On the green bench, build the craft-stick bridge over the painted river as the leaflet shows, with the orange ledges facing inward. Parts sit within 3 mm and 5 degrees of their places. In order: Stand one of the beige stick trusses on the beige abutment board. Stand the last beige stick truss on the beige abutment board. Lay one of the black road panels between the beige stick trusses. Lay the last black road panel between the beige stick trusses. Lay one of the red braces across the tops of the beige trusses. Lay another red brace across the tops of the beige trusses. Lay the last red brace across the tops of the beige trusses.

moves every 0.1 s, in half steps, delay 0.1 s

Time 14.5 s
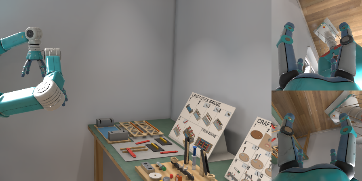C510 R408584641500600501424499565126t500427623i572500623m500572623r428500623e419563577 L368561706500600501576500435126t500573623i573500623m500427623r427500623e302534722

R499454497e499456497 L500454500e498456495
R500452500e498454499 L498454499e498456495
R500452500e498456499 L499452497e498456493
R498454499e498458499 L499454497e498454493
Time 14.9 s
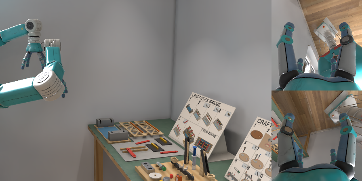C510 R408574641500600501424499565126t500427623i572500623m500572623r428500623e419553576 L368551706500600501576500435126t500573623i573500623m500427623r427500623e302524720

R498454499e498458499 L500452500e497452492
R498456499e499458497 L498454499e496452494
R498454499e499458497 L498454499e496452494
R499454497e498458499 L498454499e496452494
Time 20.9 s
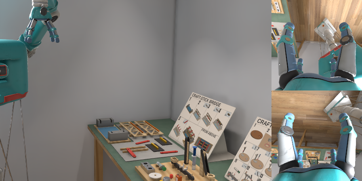C510 R361537535501600500537499593126t500427623i572500623m500572623r428500623e301514505 L409512594503600499463500407126t500573623i573500623m500427623r427500623e398483662

L504498501 B549458543
R499496502 B556460545
B562462547
R502498501 B566464549
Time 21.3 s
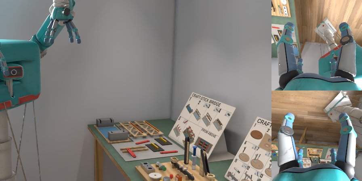C510 R386537529501600501533499594126t500427623i572500623m500572623r428500623e325514497 L432512589502600499467500406126t500573623i573500623m500427623r427500623e417483658

B569467550
B571469550
B571471550
B570473550
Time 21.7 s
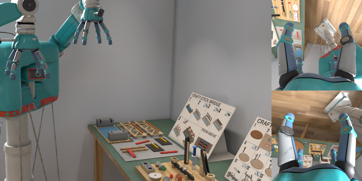C510 R421537522500600501527499596126t500427623i572500623m500572623r428500623e360514487 L463512585502600500473500404126t500573623i573500623m500427623r427500623e442483653

L497496503 B567475549
B563477547
B558479545
B552481543
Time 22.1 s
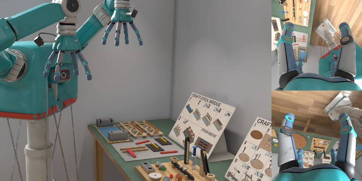C510 R453537518500600501521499598126t500427623i572500623m500572623r428500623e395514479 L491512583502600500478500402126t500573623i573500623m500427623r427500623e467482650

R495496502 B544482540
B536483538
B527484535
B517484532
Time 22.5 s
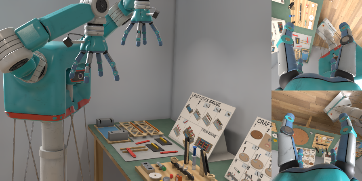C510 R472537516500600501518499598126t500427623i572500623m500572623r428500623e418514475 L508512583502600500482500402126t500573623i573500623m500427623r427500623e483482649

hold
hold
R496498500
hold
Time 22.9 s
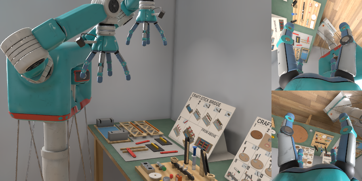C510 R479537519500600501513499599126t500427623i572500623m500572623r428500623e429514475 L511512587502600500487500401126t500573623i573500623m500427623r427500623e485482651

R496498499
hold
hold
hold
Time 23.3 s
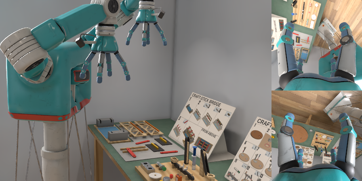C510 R479537518500600501513499599126t500427623i572500623m500572623r428500623e429514475 L511512587502600500487500401126t500573623i573500623m500427623r427500623e485483651

hold
L499510513501498498500t500493500i493500500m500507500r507500500 B500500500
L502526529499496497500t500488500i488500500m500512500r512500500
L499540547499494497500t500488500i488500500m500512500r512500500
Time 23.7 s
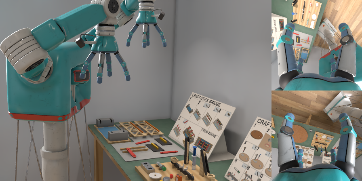C510 R479537518500600501513499599126t500427623i572500623m500572623r428500623e429514475 L511515589503600500488501401124t500569624i569500624m500431624r431500624e485482653

L503554559498492495500t500491500i489500500m500511500r511500500
L508568568498492495500t500494500i489500500m500511500r511500500
R498498499 L506576578498490495500t500495500i489500500m500511500r511500500
L503578581498490495500t500495500i489500500m500511500r511500500
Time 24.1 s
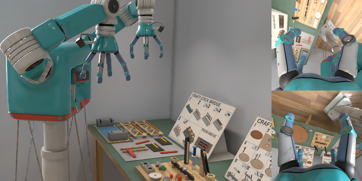C510 R479537518500600501513499599126t500427623i572500623m500572623r428500623e429514475 L513528602506600499494499400098t500557624i555500624m500445624r445500624e493483671

L503576581500490496500t500494500i489500500m500511500r511500500
L503578581500490496500t500493500i489500500m500511500r511500500
L505578579498490493500t500492500i488500500m500512500r512500500e505518579
L505578581498490493500t500491500i488500500m500512500r512500500e502520576
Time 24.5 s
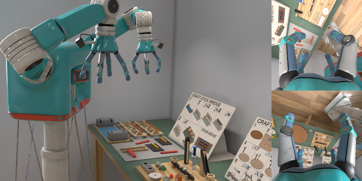C510 R479537518500600501513499599126t500427623i572500623m500572623r428500623e429514474 L515545619511599498501498400078t500550624i542500624m500458624r458500624e498487690

L505578581498490495500t500491500i488500500m500512500r512500500e501526574
L503578581498490495500t500490500i487500500m500513500r513500500e498528570
L505578581500490494500t500488500i488500500m500512500r512500500
L504576583500488494500t500487500i494500500m500506500r506500500
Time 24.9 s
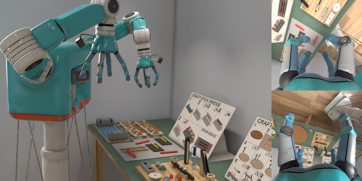C510 R479537518500600501513499599126t500427623i572500623m500572623r428500623e429514474 L516561634515599497508496400057t500540624i530500624m500470624r470500624e498492706

L502574582498488493500t500487499i495500499m500505499r505500499
L500574584498488493500t500496499i493500498m500507498r507500498
L498572587498488493500t500487494i477500489m500523489r523500489
L497570589498488493500t500496500i499500500m500501500r501500500
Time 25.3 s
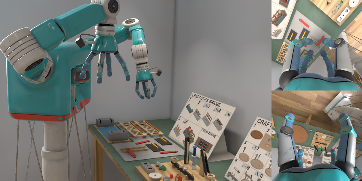C510 R479537518500600501513499599126t500427623i572500623m500572623r428500623e429514474 L517580654520598498517494402033t500526623i521500623m500479623r479500623e496500721

L497568589497488492500t500489496i489500494m500511494r511500494e467534567
R499496502 L495568590497486492500t500503503i511500505m500489505r489500505
L492566591499486491500t500502502
L491564595499486491500
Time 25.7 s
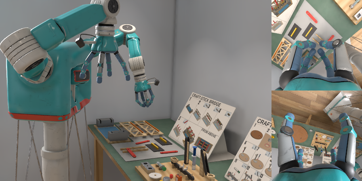C510 R479537518500600501513499599126t500427623i572500623m500572623r428500623e429514474 L517596674526597498526491404020t500519621i514500620m500486620r486500620e490508735

L491560595497486490500
L488560596497484490500
L486558596497484490500e442524548
L486554597497484490500e443516540
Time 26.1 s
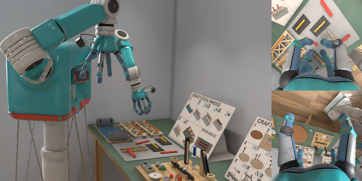C510 R479537518500600501513499599126t500427623i572500623m500572623r428500623e429514475 L516610694533595499536487408030t500522623i521500623m500479623r479500623e478516749

L485552599499484491500
L483554599499484491500
L483554599497484490500
L480552600495482490500
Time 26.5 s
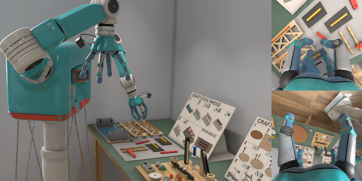C510 R479537518500600501513499599126t500427623i572500623m500572623r428500623e429514474 L513622715539592502546483413030t500522623i521500623m500479623r479500623e466520757

L479548593497482490500
L481534566499486491500e466518517
L488516536498490493500e469520514
L489510522498492495500e466518515
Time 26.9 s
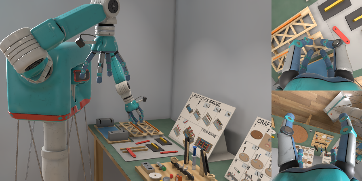C510 R479537518500600501513499599126t500427623i572500623m500572623r428500623e429514474 L509632732544590505554477419030t500522623i521500623m500479623r479500623e458524761

L490508520500494496500e464522514
L488508521500494496500e463522513
L487508523500492496500e461522513
L490508520500494496500e459526512
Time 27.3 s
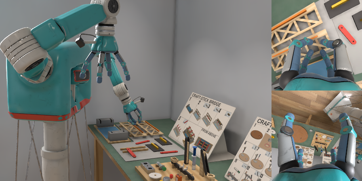C510 R479537518500600501513499599126t500427623i572500623m500572623r428500623e429514475 L507634737547588506558474422030t500522623i521500623m500479623r479500623e450528764

L490510520500494496500e460530510
L488510519498492495500e453534510
L484510519498490495500e443538510
L479510522498488493500e431546507
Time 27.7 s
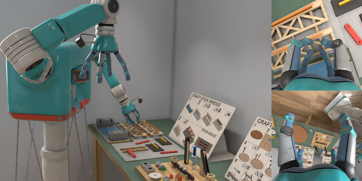C510 R479537518500600501513499599126t500427623i572500623m500572623r428500623e429514475 L505637741549587508561472426030t500522623i521500623m500479623r479500623e442535766

L478510524498488493500e426550503
L479508526498488493500e428550498
L480508524498488493500e423550494
L480510524499488491500e427550489
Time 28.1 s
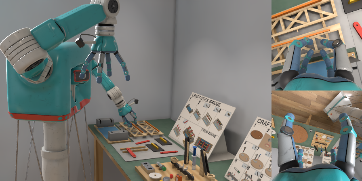C510 R479537518500600501513499599126t500427623i572500623m500572623r428500623e429514475 L501639746553584511566468432030t500522623i521500623m500479623r479500623e427544767

L472514528498482489500e407568474
L458518535495476485500e372596448
L450518541496472483500e368602427
L456514535497476486500e401578429
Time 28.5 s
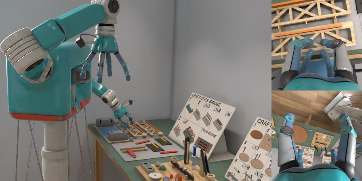C510 R479537518500600501513499599126t500427623i572500623m500572623r428500623e429514475 L493643753558580517572460444030t500522623i521500623m500479623r479500623e406559761

L472508521497484490500e439550446
L488504508500492496500
L497500503
hold
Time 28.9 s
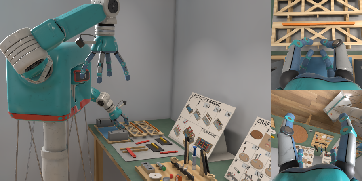C510 R479537518500600501513499599126t500427623i572500623m500572623r428500623e429514475 L489645757560577522575455452030t500522623i521500623m500479623r479500623e391571750

hold
hold
hold
L498496499
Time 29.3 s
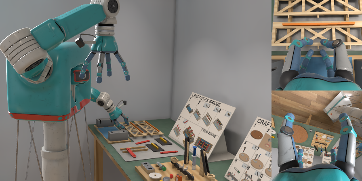C510 R479537518500600501513499599126t500427623i572500623m500572623r428500623e429514475 L489645757560577522575455452030t500522623i521500623m500479623r479500623e391571750

L498494499
hold
hold
hold
